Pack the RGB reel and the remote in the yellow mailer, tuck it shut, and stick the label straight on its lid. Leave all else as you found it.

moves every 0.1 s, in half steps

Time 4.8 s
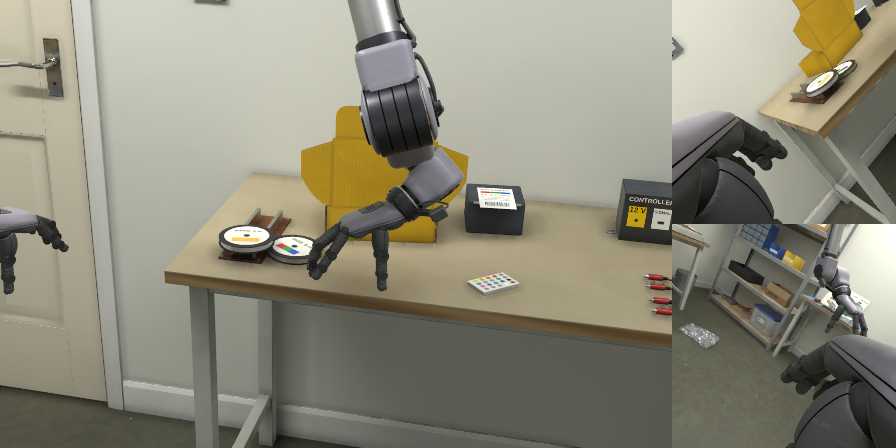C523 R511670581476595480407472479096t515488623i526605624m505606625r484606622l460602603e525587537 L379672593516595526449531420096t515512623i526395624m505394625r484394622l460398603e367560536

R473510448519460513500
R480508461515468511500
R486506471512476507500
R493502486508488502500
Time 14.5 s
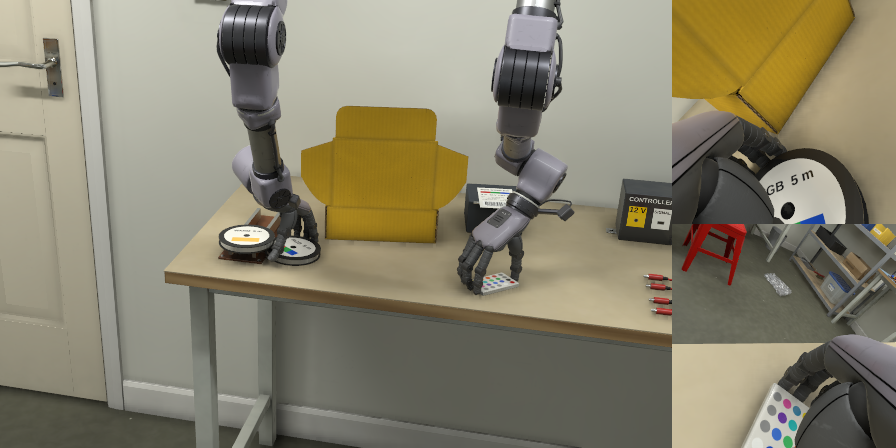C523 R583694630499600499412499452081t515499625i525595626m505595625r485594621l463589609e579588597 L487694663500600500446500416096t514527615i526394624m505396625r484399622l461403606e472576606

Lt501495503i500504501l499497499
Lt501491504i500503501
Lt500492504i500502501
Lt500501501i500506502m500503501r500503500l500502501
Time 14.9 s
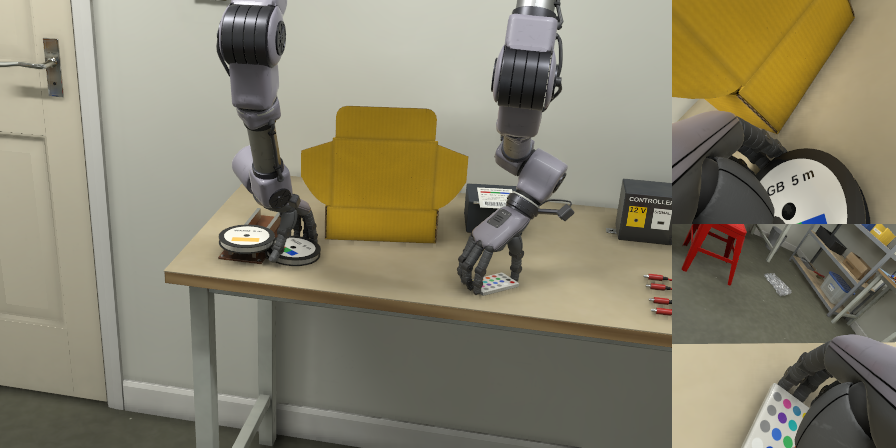C523 R583694630499600499412499452081t515499625i525595626m505595625r485594621l463589609e579588597 L487694663500600500446500416096t515523618i526395625m505398625r484399622l461401605e472576606

Lt499502499i499509502m500504501r501506500l501505502
Ll501505502
Lt500498500i500503500m500502500
Lt501496502m500502500
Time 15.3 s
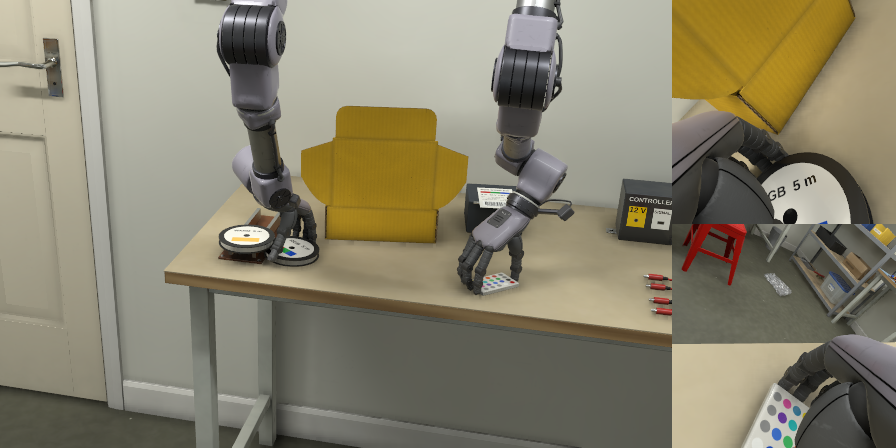C523 R583694630499600499412499452081t515499625i525595626m505595625r485594621l463589609e579588597 L487694663500600500446500416096t514526615i525401626m505400625r485405622l462406607e472576606

L500502498t501495503i500499500
Li500501500
L500504500
hold
Li500502501l500501501
Rt500520500r500495501 Lt500496503r500501500
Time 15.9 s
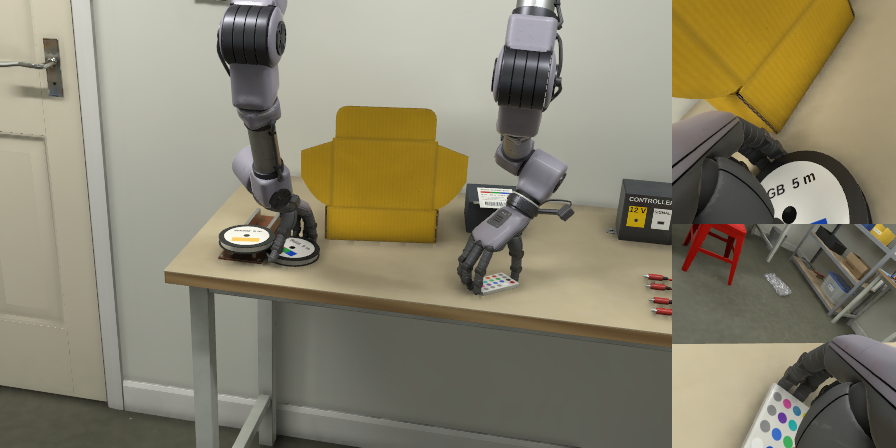C523 R583694630499600499412499452081t515499625i525595626m505595625r485594621l463589609e579588597 L487694663500600500446500416096t515525617i525400625m505400625r485405622l462406607e472576606

Lm500503501
L500502500t500497501m500502500
Ri500490501r500497500 Lt500499500i500501500m500501500
L500502498500498500500t500500499i500499500m500499500r500499500l500499500
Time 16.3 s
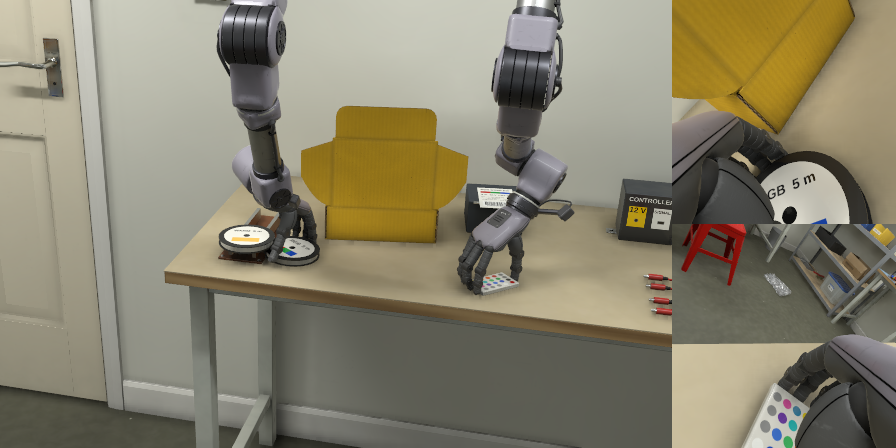C523 R583694630499600499412499452081t514499624i525594626m505595625r485594622l463589609e579588597 L487694663500600500446500416096t515526616i525400626m505400625r485406622l462407608e472576606

L500500496500496500500t500500498r500498500l500498499
L500498496500494500500i500499500m500498500
L500500494500492500500t500501498r500498500l499497499
L500500492500490500500t500503497i500498499m500497500r500496500l499495498
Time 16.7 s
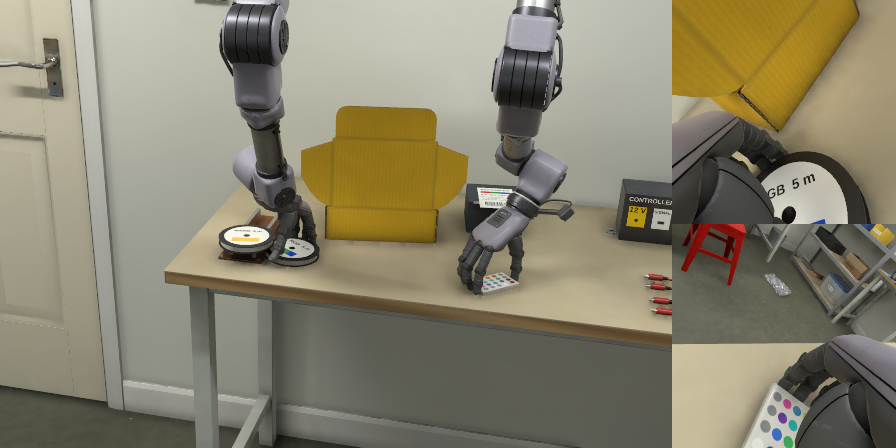C523 R583694630499600499412499452081t514499624i525594626m505595625r485594622l463589609e579588597 L487694662500600500449500414096t515526614i526398625m505398625r485404622l462407608e473576605

L498500492500490500500t500508495i501491496m500492498r499492500l498491496
L498502494500492500500t501509494i502485492m500487495r499487498l498490494
L500502498500494500500i502486492m500486493r499486496l497488492
Lt500504497i501490493m500488492r499489495l497486490
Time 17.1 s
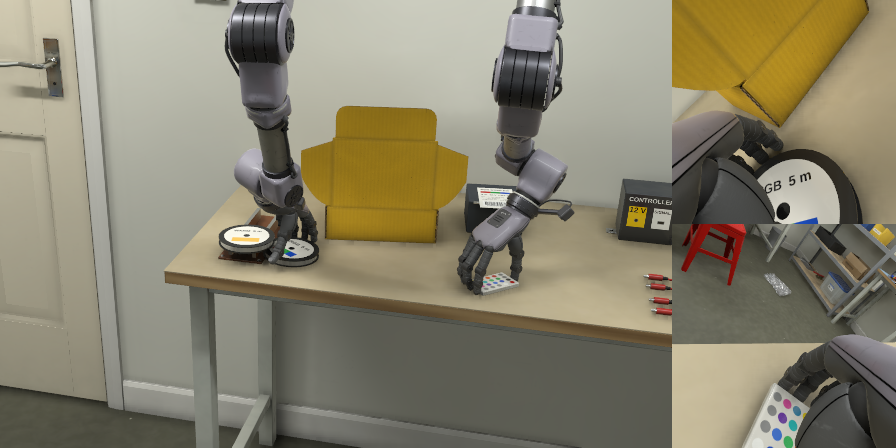C523 R583694630499600499412499452081t514499624i525594626m505595625r485595622l463589609e579588597 L486694660500600500455500411096t515535609i527384618m505385620r484390620l460397603e475575604

Lt500502499m500493495r499492494l497488491
Lt500501500r499492494
Lt500499501l499496496
Lt500497501
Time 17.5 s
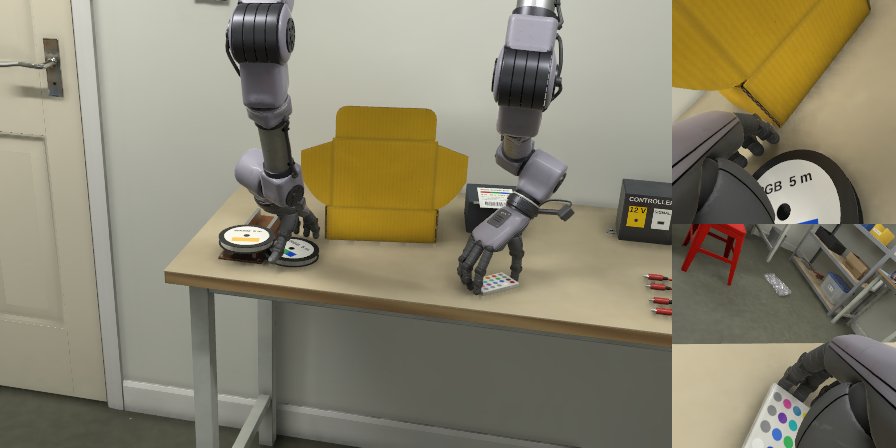C523 R583694630499600499412499452081t514499624i525594626m505595625r485595622l463589609e579588597 L487694660500600500455500411096t515536608i528379614m505378615r482380613l457385594e475575604

Lt500497502
Lt500499500i500501501m500501501r500501501l500502502
Lt500497502i499505504m500505504r501505504l501505504
Rt502520501i500490501r500496501 Lt500495506i499508506m500508506r501508506l502507505
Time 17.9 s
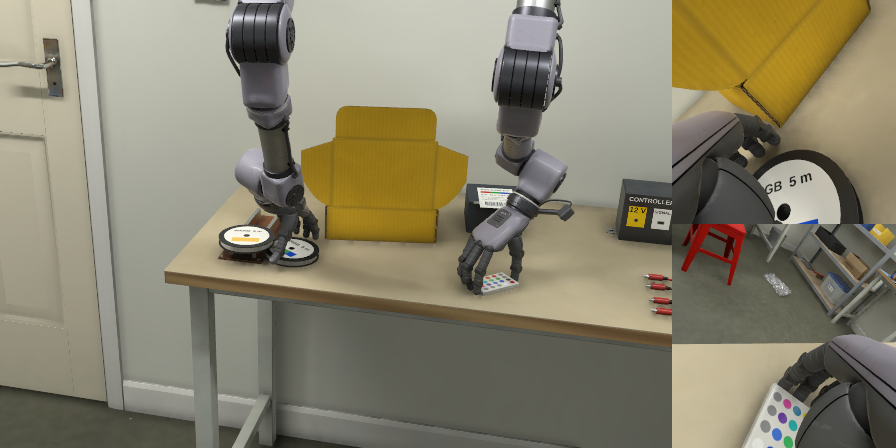C523 R583694630499600499412499452081t514499624i525594626m505595625r485595622l463589609e579588597 L487694660500600500455500411096t515532610i527382617m505381618r483382615l458390597e475575604

Lt500490508i499510507m500510507r501510507l502509506
Lt500489507i499511506m500511506r501511506l502509506
Lt500489505i499511505m500511504r501511503l502508505
Lt500492503m500506502r501506501l501503502
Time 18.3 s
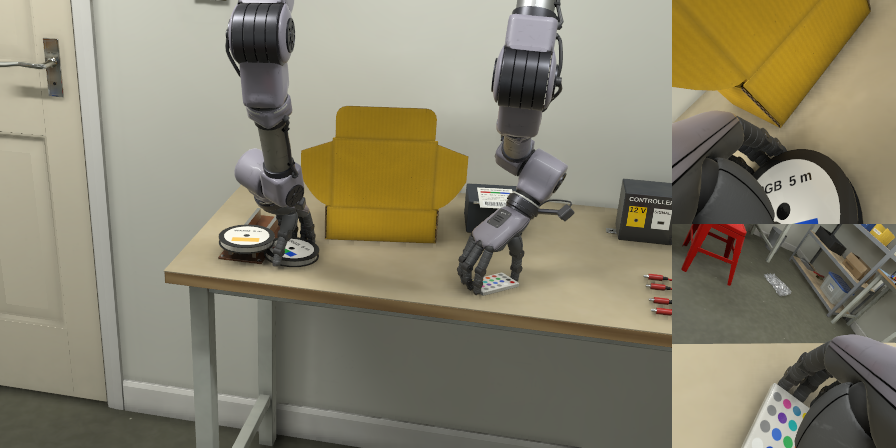C523 R583694630499600499412499452081t515499624i525594626m505595625r485594622l463589609e579588597 L487694660500600500455500411096t515520619i526394624m505394625r484396621l461400604e475575604

Ri500490501r500497500 Lt500499501i500501501m500504501r500504500l500501501
Lt500506497m500501500r500503500
Lt500498500i500504501m500502500l500502501
Lt500489503i500508502m500504500
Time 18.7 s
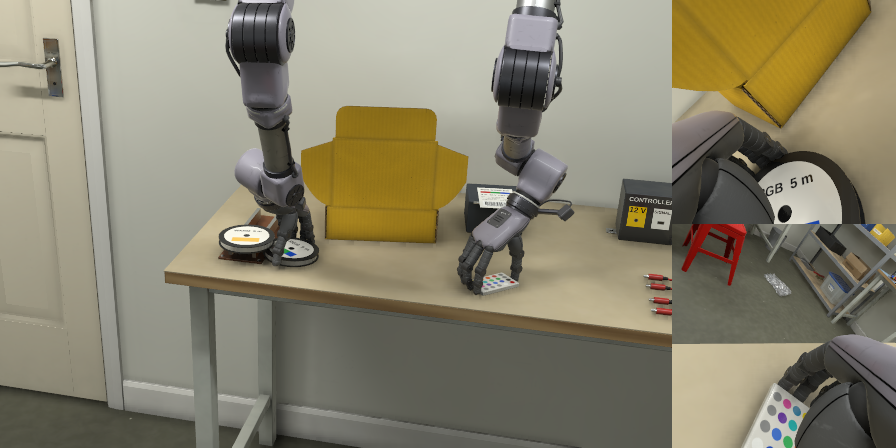C523 R583694630499600499412499452081t515499624i525595626m505595625r485594622l463589609e579588597 L487694661500600500455500411096t515522619i526396625m505396625r484399621l461401605e475575604

Lt500482506i499509503m500505501
Li499509503
Lt500481504i499515503m500510500r500503500l501502501
Lt500482504r500505500l501504502
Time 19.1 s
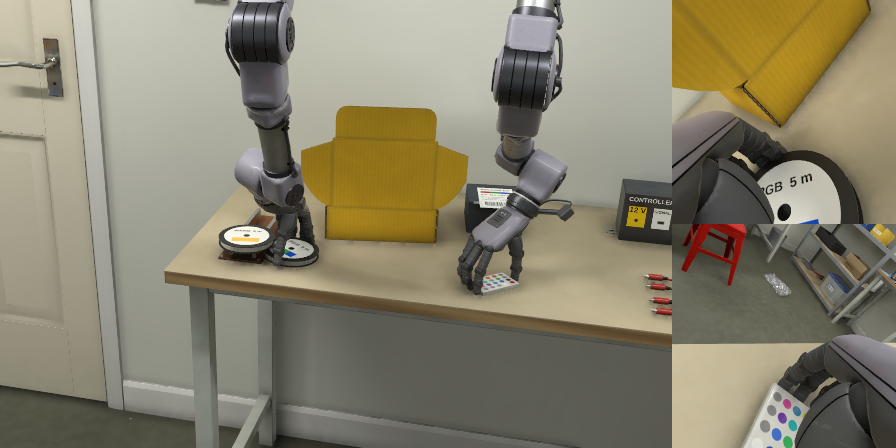C523 R583694630499600499412499452081t515499624i525594626m505595625r485594622l463589609e579588597 L486694660500600500455500411096t515517621i526395624m505396625r485401621l461403606e475575604

hold
Li499515503r500504501
L500504502
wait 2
L508502494
L517500489
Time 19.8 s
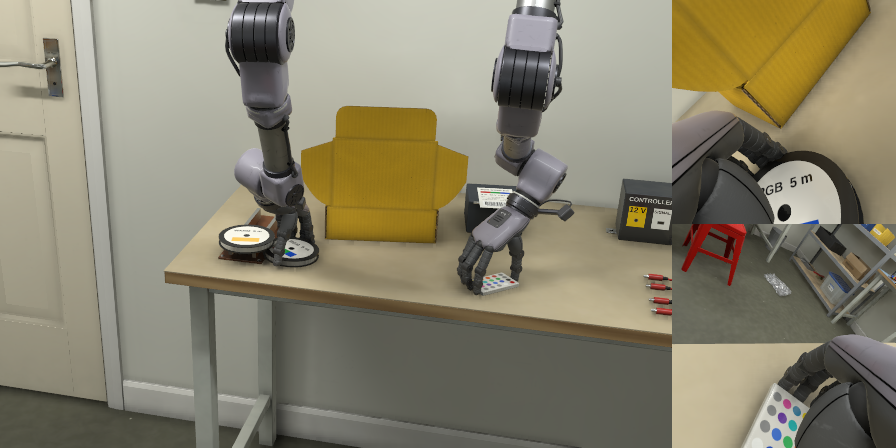C523 R583694630499600499412499452081t515499624i525594626m505595625r485594622l463589609e579588597 L487694660500600500455500411096t515518620i526395625m505397625r485403622l462406607e476575604

L521498483
L521492483
L521486483
L521480483t500484503i499515503r500502500
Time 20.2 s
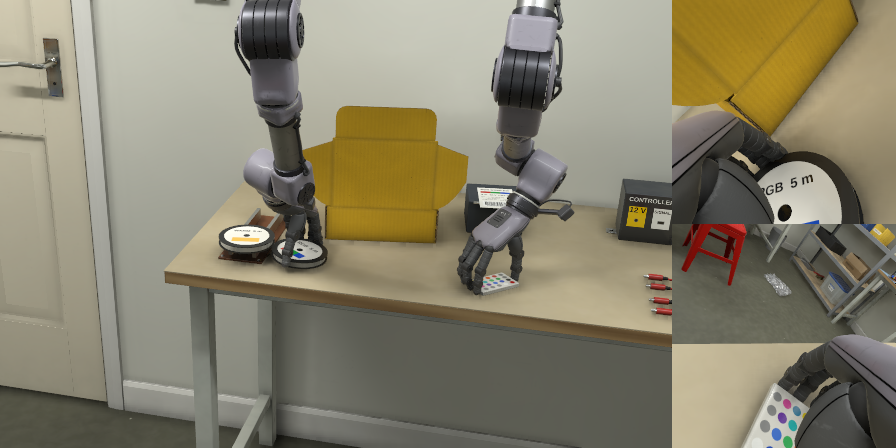C523 R583694630499600499412499452081t515499624i525594626m505595625r485594622l463589609e579588597 L491692656500600500455500411096t515518620i526396625m505397625r485403622l462406607e480573601

L517474487
L513472491
L506482494
hold
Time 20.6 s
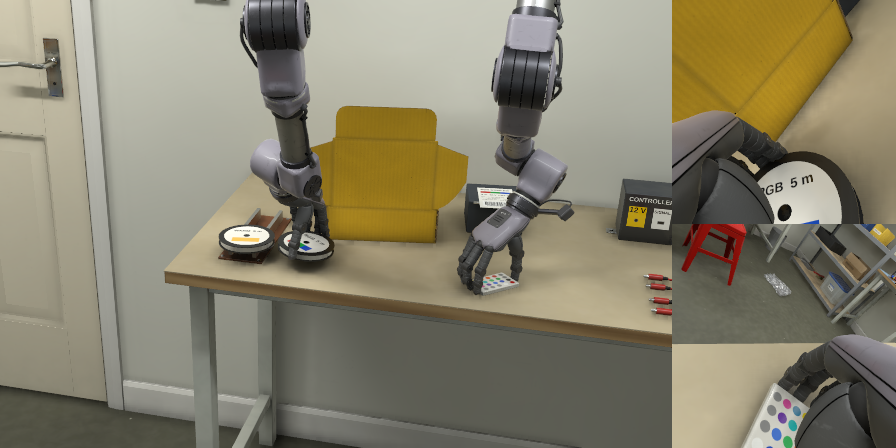C523 R583694630499600499412499452081t515499624i525594626m505595625r485594622l463589609e579588597 L494687654500600500455500411096t515518620i526396625m505397625r485403622l462406607e482568598

hold
L500500502
R502498500t500520501i500490501 L500498502500502500500
R502480500 L498484502502508498500
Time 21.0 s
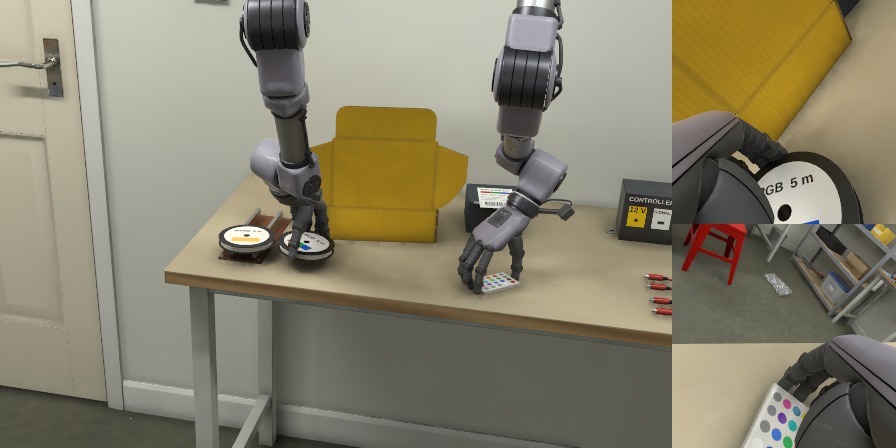C523 R583694630500600500412499452081t515498624i525594626m505594625r485594622l463589609e579588597 L494687654500600500454500411096t515518620i526396625m505397625r485403622l462406607e482568598

R502458500 L492468502504516494500t500486503m500510501r500503501
R506446496502502500500 L476458503506526492500
R512446495 L462458506507534490500
R502474498 L449468513503538488500r500501500
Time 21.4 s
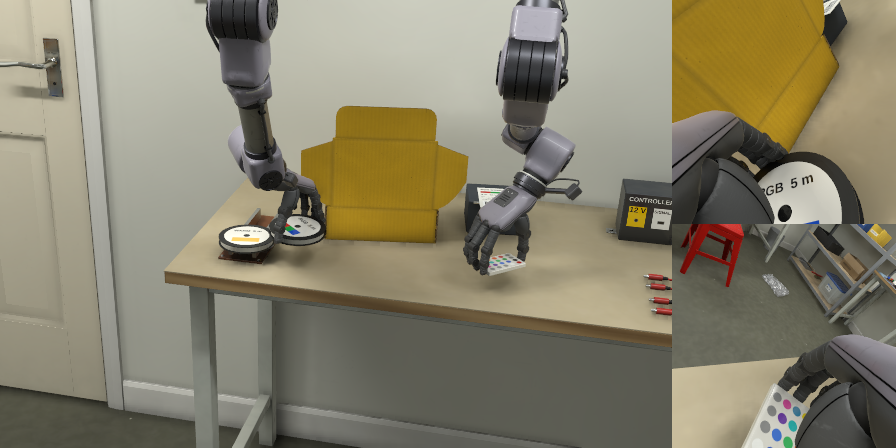C523 R585683629500600500412500453081t514498624i525594626m505594625r485594622l463589609e579584590 L489678655507600504436507423096t515518620i526396625m505398625r485403622l462406607e469564596

R488506503498498500500 L436478527501540488500
R486512507 L425488546500540492500
L424496562500540496500
L438500577500540500500
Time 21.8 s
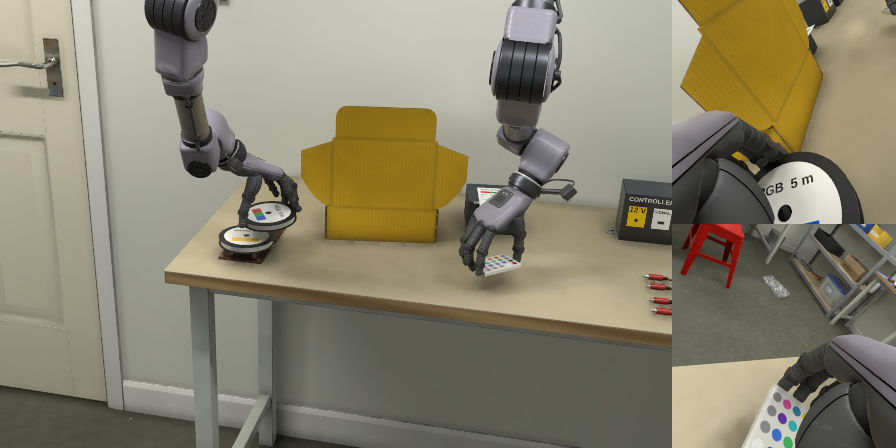C523 R583684630500600499412499452081t514498624i525594626m505594625r485594622l463589609e577584591 L473676666512599501416511446096t515518620i526396625m505397625r485403622l462406607e444566609

L449502589500540504500
L478498601500542506500
L508494605502540506500
L545486595502538504500
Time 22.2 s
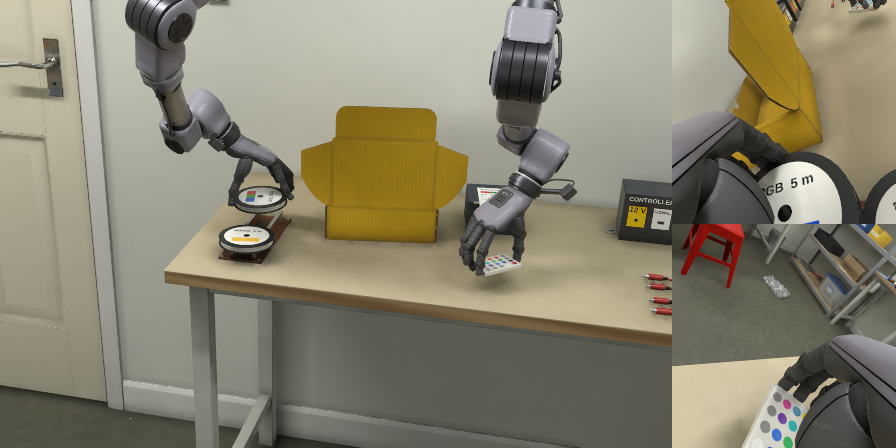C523 R583684630500600500412500452081t514498624i525594626m505594625r485594622l463589609e577584591 L471676687508600498404507474096t515518620i526396625m505397625r485403622l462406607e432573628

L572478582504536504500
L590474567504536504500
L602476548504534504500
L610480532504532504500
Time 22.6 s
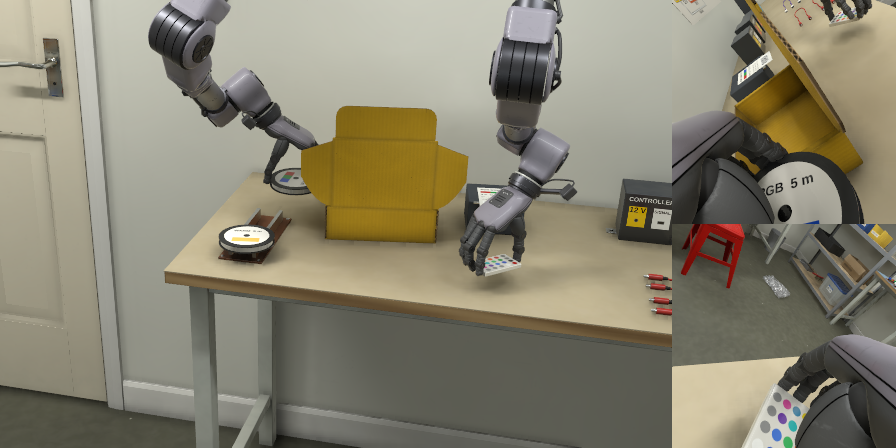C523 R583684630500600499412500452081t514498624i525594626m505594625r485594622l463589609e577584591 L490671700503600500400503501096t515518620i526396625m505397625r485403622l462406607e439584640

L615486518504530504500t499487503r500502500
L618494504502530504500
L616500494500528502500i499516504
L617504490498526500500
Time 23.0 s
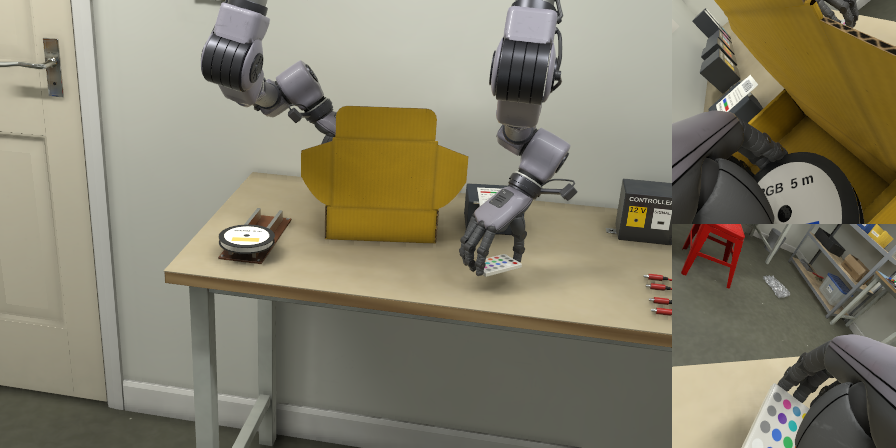C523 R583684630500600499412500452081t514498624i525594626m505594625r485594622l463589609e577584591 L515670701500600501403500523096t515519620i526397625m505398626r485403622l462406607e460595642

R500500500500500502500 L611510488498524500500
Rt502520501i500490501m500492500r499497500 L585510491498520500500
L558508493500514498500
L526504495500506498500
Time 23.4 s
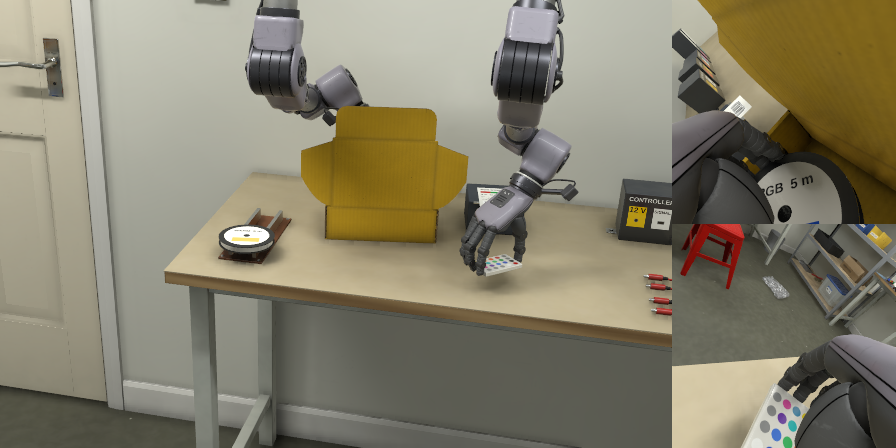C523 R583684630499600499412499452081t515498624i525594626m505594625r485594622l463589609e577584591 L532672700500600500406500535096t515519620i526397625m505398626r485403622l462406607e479598644

hold
L500500500
hold
Ri500490501r499497500 L500504500500500500500
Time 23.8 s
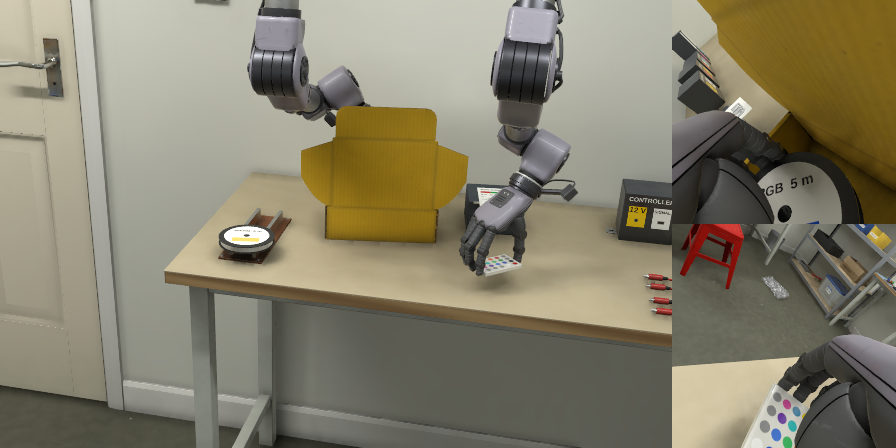C523 R583684630499600499412499452081t515498624i525594626m505594625r485594622l463589609e577584591 L532672700500600500406500535096t515519620i526397625m505398626r485403622l462406607e480599644

L498522500
L498544500500502500500
Rt500521501i500490501r499496501 L498560500t501486503i499516503r499502500
L500566500
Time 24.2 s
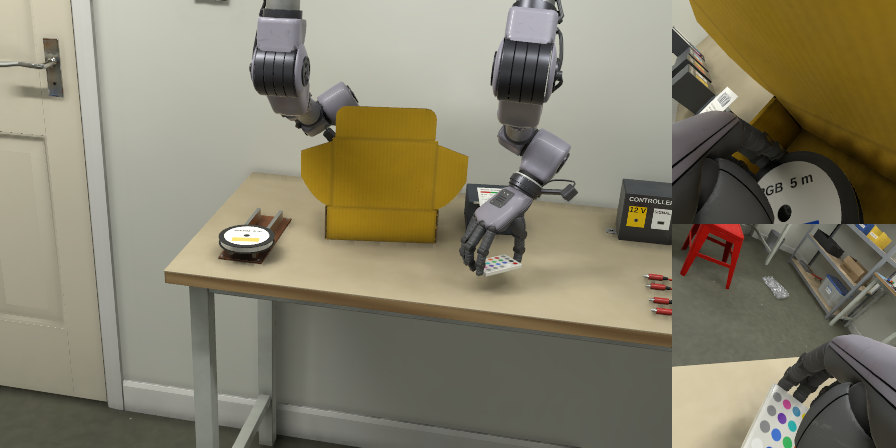C523 R583684630499600499412499452081t515498624i525594626m505594625r485594622l463589609e577584591 L532683700500600500407500536096t516518620i526397625m505397625r485403622l462406607e481599647

L500558500
Ri500490501r499498500 L500544500t500490502i499512503m500508501r499502501
L498532500t499497501i500504501m500503500r500501500
L500522500t499501500i500500501m500501500r500499500
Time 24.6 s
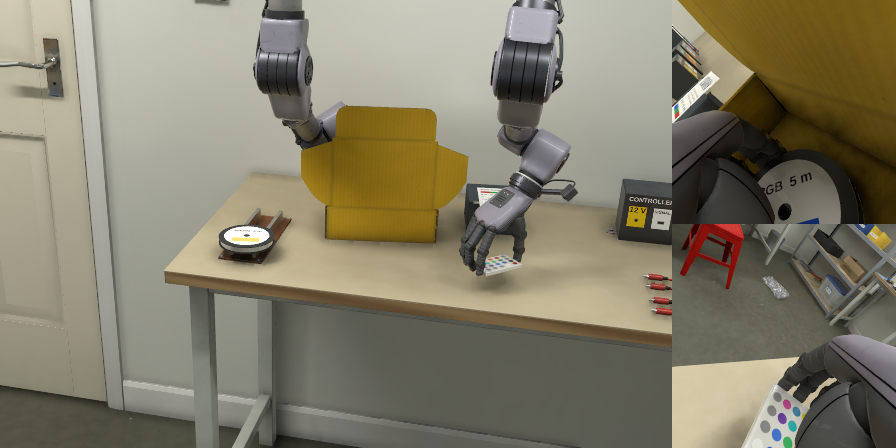C523 R583684630499600499412499452081t514498624i525594626m505594625r485594622l463589609e577584591 L531692700500600500407500536096t516519620i526396625m505396625r485402622l462406607e482600653

Rt501520501i500490501r499497500 L500512500t499501499i500500501m500499500l500499500
Lt500500499i500500501r500499500l500499499
Lt500500499i500499500m500499500r500499500l500498499
Ri500490501r499497500 L500500500t500503498i500497499m500497499r500497500l499496498
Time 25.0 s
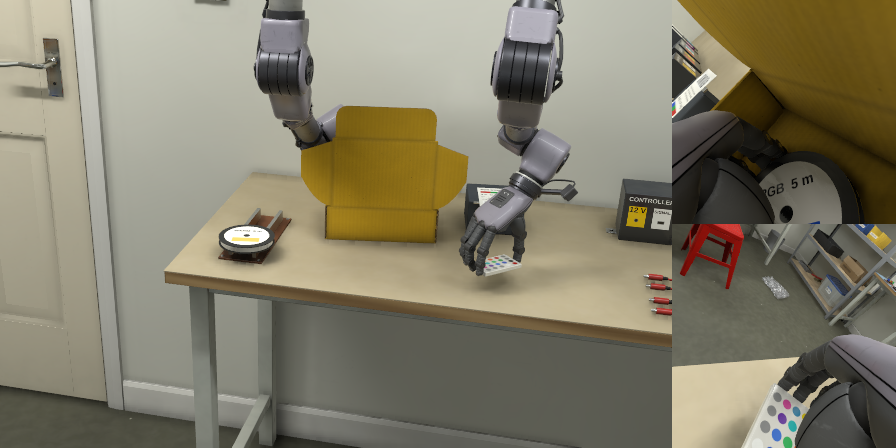C523 R583684630499600499412499452081t514498624i525594626m505594625r485594622l463589609e577584591 L532693700500600500407500536096t516520619i526394624m505395625r485401622l462407608e482601653

Ri500490501r499497500 Lt500506497i501493496m500492496r499492500l498491496
Ri500490501r499497500 Lt499506498i501488493m500489494r499487497l498490495
Ri500490501r499497500 Lt499504499i501492495r499487495l497487492
Ri500490501r499497500 Lt499501499r499490495l497488492
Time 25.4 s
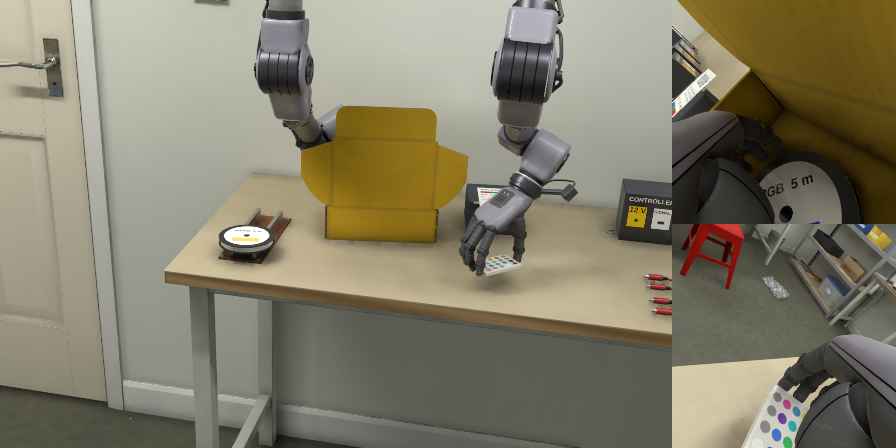C523 R583684630499600499412499452081t514498624i525594626m505594625r485594622l463589609e577584591 L532693699500600500407500536096t515526617i527384618m505384620r483387618l460396602e482601653

R500498498i500490501r499496501 L500496500
R503488490500508500500i500490501r499496501 L500478500t500497501r500498498l499494495
R505476480500516498500i500490501r499497500 L500458500l500498498
R504472468500526498500t502520501i500490501r499498500 L500444498
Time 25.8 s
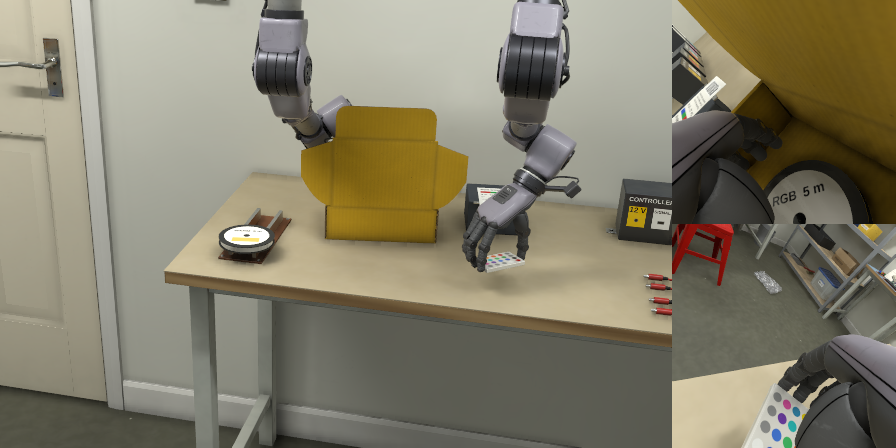C523 R584681627500600499409500459081t514498624i525594626m505594625r485593622l463589609e579582588 L532687700500600500407500536096t515523618i527384618m505384619r483384615l459391598e482600651

R498476462502532498500i500490501r499498500 L498436498t500499500i500503502m500501501r500502501l502507505
R496476460502534496500i500490501r499497500 L500428500t500495502i499506504m500505503r501505504l502510506
R496478462502534496500i500490501r499497500 L498424502500498498500t500492504i499509505m500508505r501508505l502511506
R497484474504526494500t501520501i500490501r499497500 L485426513499490488500t500490505i499511505m500510505r501510505l502509505
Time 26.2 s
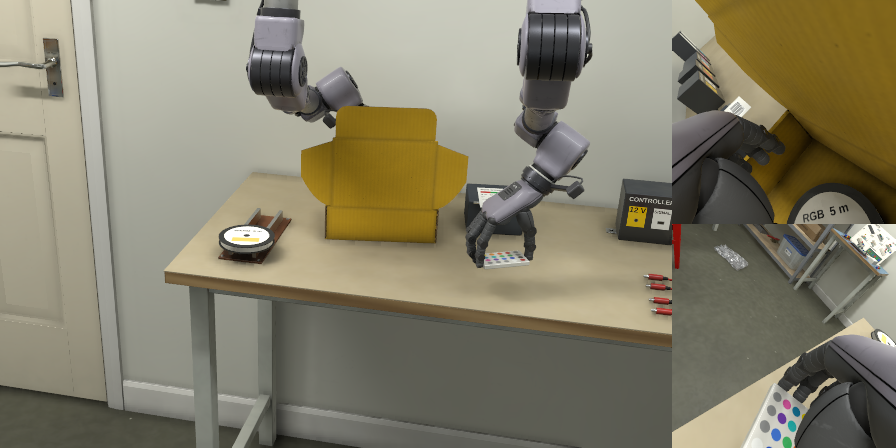C523 R584676619503600501401503483081t515498624i525594626m505594625r485593622l463589609e583572576 L531671700502600501406502535096t515517621i526391623m505390623r484390620l461402605e479599644

R499488482504516494500i500490501r499497500 L471430522497484478500t500493503i499511503m500511503r501511503l501504502
R496494492502508496500i500490501r499497501 L460438530496480472500t500499501i499511502m500511502r501511501
Rt500520501i500490501r499497501 L460446530496478470500t500499500i499508500m500511500r501510500l501503501
Ri501490501r499497500 L460450532496476470500t500496501i499508500m500511500r501510500l501505502
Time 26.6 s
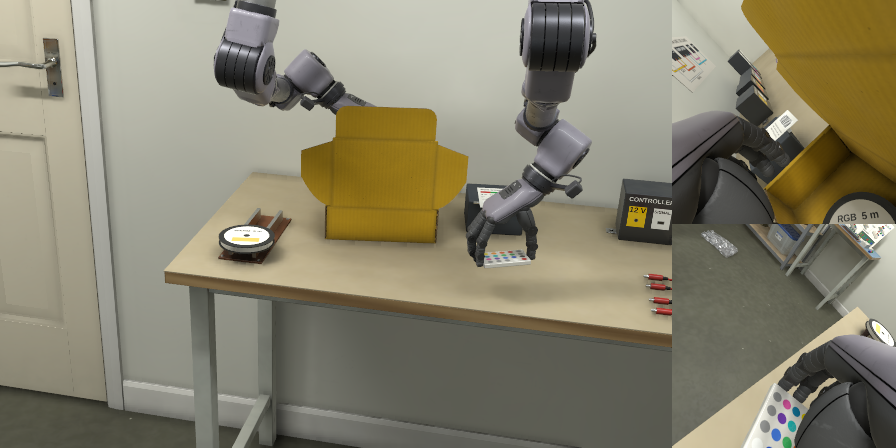C523 R583675617505600502401506489081t515498624i525594626m505594625r485593622l463589609e583567572 L524657706523597500405522520093t515512623i525405625m505404625r485404622l462406607e465596644

Ri501490501r499498500 L462456530496478472500t500492502i499509500m500511500r501510500l502508503
Ri501490501r499498500 L471468522497482480500t500490501i499510500m500510500r501510500l502509502
Ri501490501r499497500 L481478515499488486500t500489501i499510500m500510500r501511500l502508501
Ri501490501r499497500 L489488509500494492500t500489500i500505500m500505500r500505500
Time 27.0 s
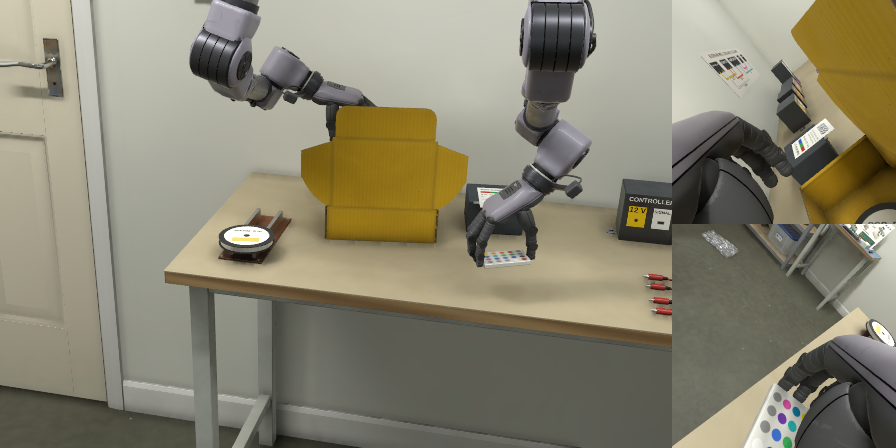C523 R583675617505600502401506489081t515498624i525594626m505594625r485593622l463589609e583567572 L519650710536593501407536509068t515500624i524417625m505417625r486417622l464417610e455593645

Ri501490501r499497500 Lt500490500i500505500m500505500r500505500l501504500
Ri501490501r499497500 Lt500489500
Ri501490501r499497500 Lt500499500i500501500m500501500
Ri501490501r499497501 Lt500495500i500504500m500503500
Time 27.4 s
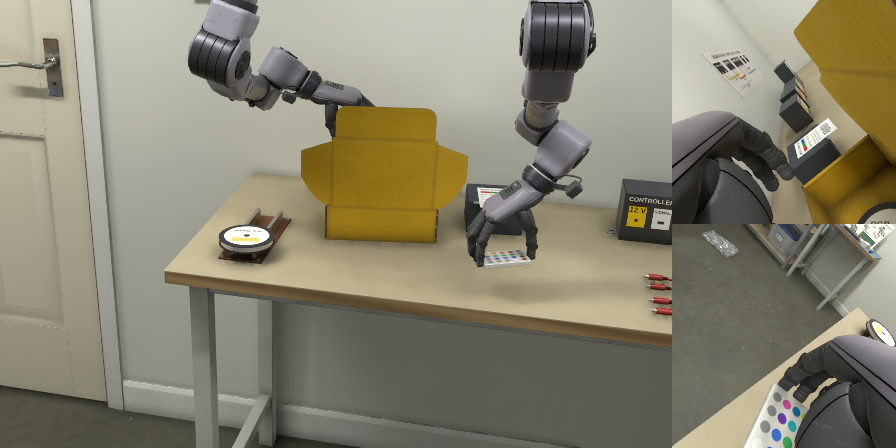C523 R583675617505600502401506489081t515498624i525594626m505594625r485593622l463589609e583567572 L519650710536593501407536509056t515491625i523420625m505420625r486420622l465420610e454593645

Ri501490501r499497501 Lt500499500i500501500m500501500
Ri501490501r499497500 Lt500495500
R498502500i501490501r499498500 Lt500495500i500501500m500501500
Ri501490501r499498500 Lt500488499i500505499m500503499
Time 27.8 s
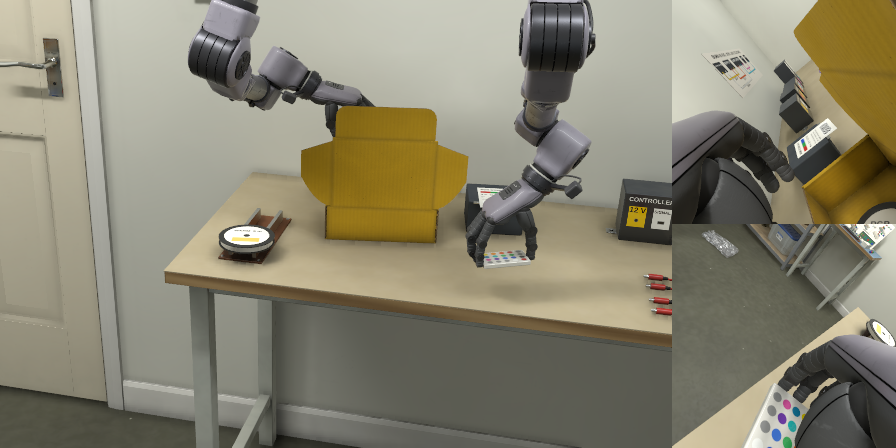C523 R583675617505600502401506489081t515498624i525594626m505594625r485593622l463589609e583567573 L519650710536593501407536509048t515486625i523422625m505422625r486420622l465420610e454593645

Ri501490501r499497500 Lt500499500i500499500m500499500
Ri501490501r499497500
Ri501490501r499497500
Ri501490501r499497500 B500503503
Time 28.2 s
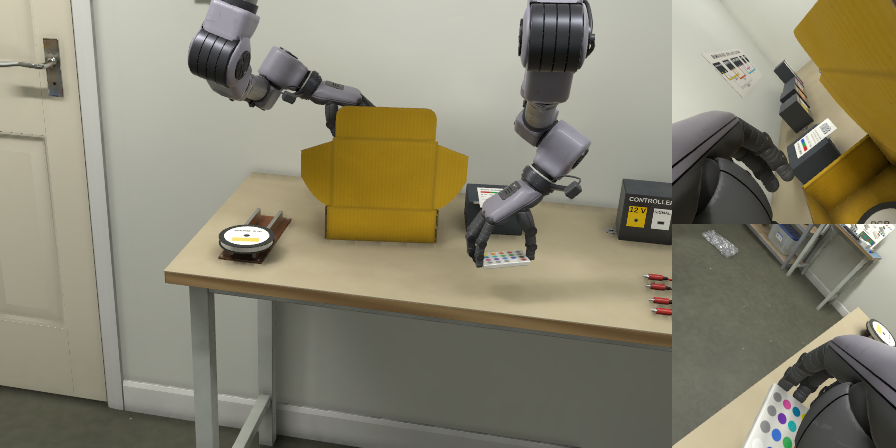C523 R583675617505600502401506489081t515498624i525594626m505594625r485593622l463589609e582568573 L519650710536593501407536509049t515485624i523421625m505421625r486420622l465420610e454593645

Ri501490501r499497500 B499511513
Ri501490501r499497501 L498500500 B499523527
Ri501490501r499497501 B498535542
Ri501490501r499497500 B497544554
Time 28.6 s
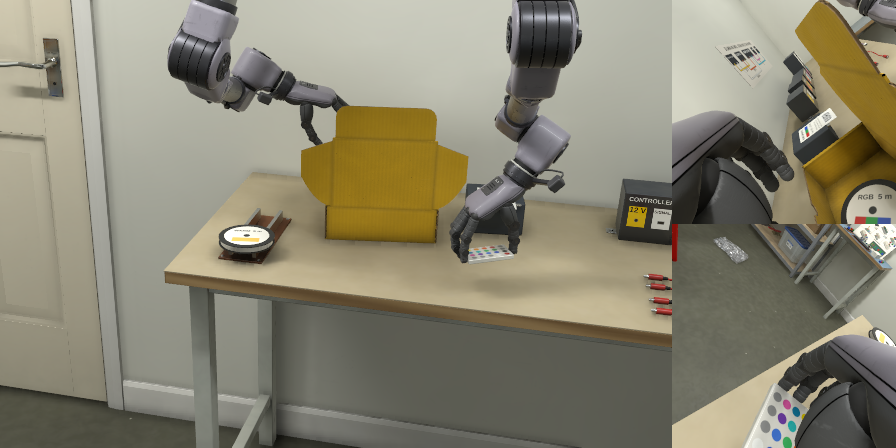C523 R574675624505600502402506479081t515498624i525594626m505594625r485593622l463589609e579567578 L501650710536593505407536500050t515485625i523421625m505421625r486420622l465420610e445593640

Ri501490501r499498500 B496551563
Ri501490501r499498500 B496557568
Ri501490501r499497500 B495560572
Ri501490501r499497500 B495559572
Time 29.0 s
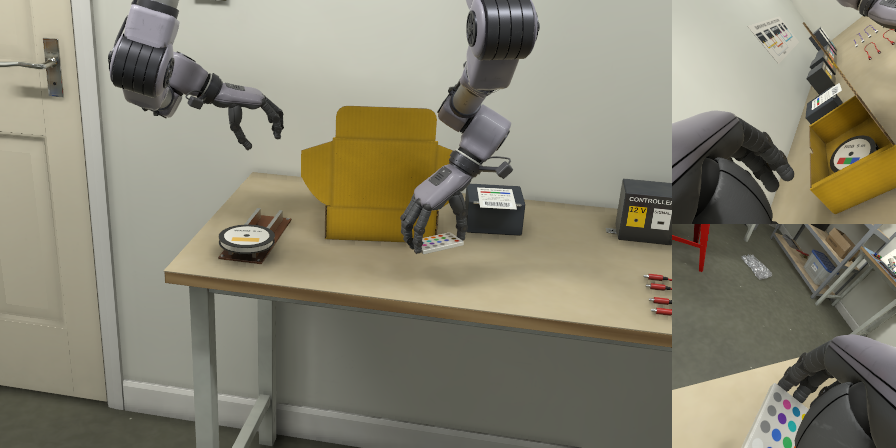C523 R552675635505600503409506459081t515498624i525594626m505594625r485593622l463589609e567568591 L463650704534593512409536480050t515485625i523421625m505421625r486420622l465420610e424593624

Ri501490501r499497500 B495557570
Ri501490501r499497500 B496551563
Ri501490501r499497501 B496545556
Ri501490501r499497501 B497536544
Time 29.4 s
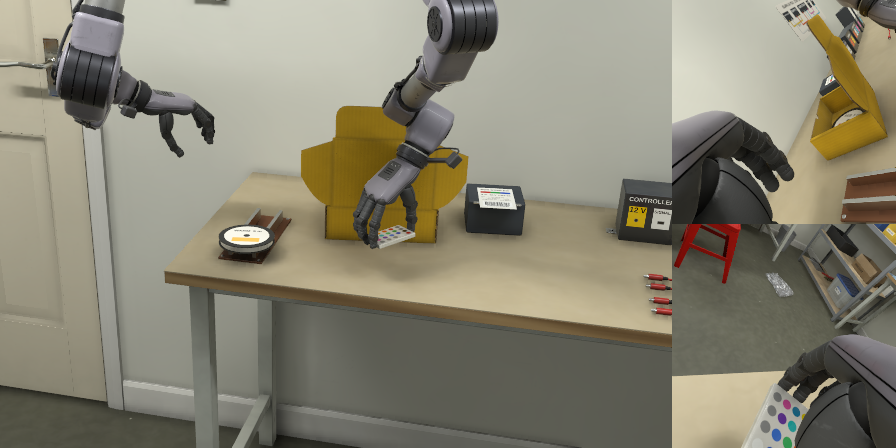C523 R531675640504600504418505443081t515498624i525594626m505594625r485593622l463589609e554568600 L431650692531593518414536464050t515485625i523421625m505421625r486420622l465420610e406593605

Ri501490501r499497500 B499525531
Ri501490501r499498500 B500514518
Ri501490501r499498500
Ri501490501r499497500
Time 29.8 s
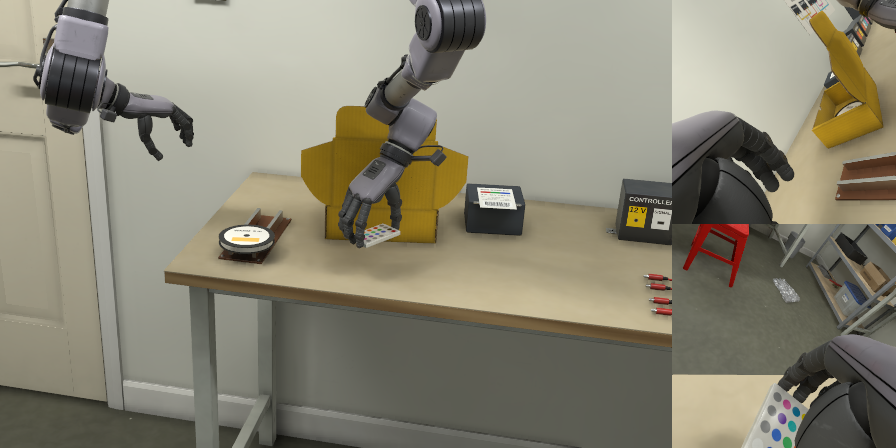C523 R527675641504600504421506439081t515498624i525594626m505594625r485593622l463589609e549568603 L424650688530593520416536460050t515485625i523421625m505421625r486420622l465420610e402593598

Ri501490501r499497500
Ri501490501r499497500
Rt501520501i501490501r499497500
Ri501490501r499497500
Ri501490501r499497501
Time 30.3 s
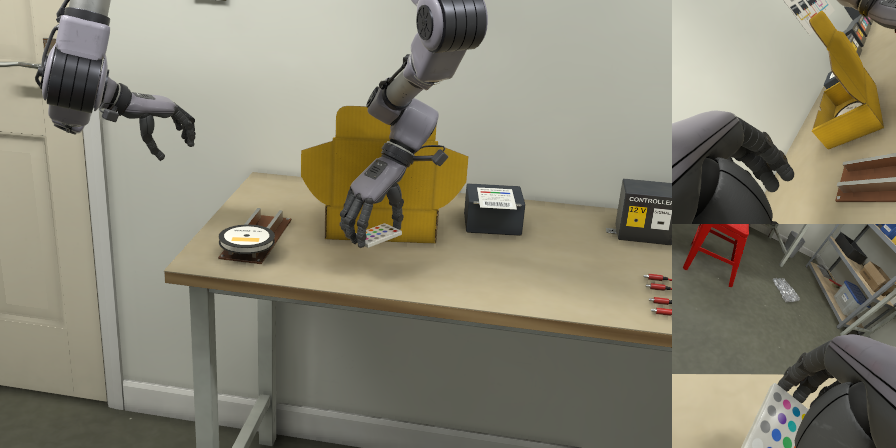C523 R527675641504600504421506439081t515498624i525594626m505594625r485593622l463589609e549567603 L424650688530593520416536460050t515485625i523421625m505421625r486420622l465420610e402593599

Ri501490501r499497501
Ri501490501r499497500
Ri501490501r498498500
R510502499i501490501r498498500
